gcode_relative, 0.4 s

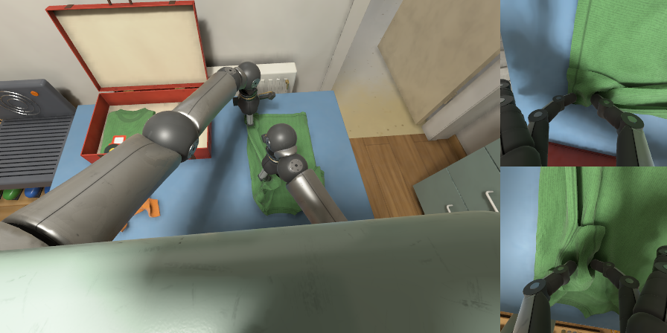R 417 -113 29, 1 -2 -100, 38 -92 2, 21, tips 0 -20 145, 23 103 129, 0 18 146, -23 102 129. L 674 -46 25, 11 -1 -99, -99 -6 -11, 21, tips 0 20 145, 23 -103 129, 0 -18 146, -23 -101 131. Base. Head -5 64. Camera 116 -6 735, 44 -4 -90, -8 -100 0

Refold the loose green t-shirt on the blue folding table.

T1 G91 G1 X-0.4 Y-3.7 Z-1.2 A0.0 B0.0 C0.0 S20.6
T2 G91 G1 X1.5 Y-4.4 Z-1.5 A-9.8 B3.0 C4.1 S21.0
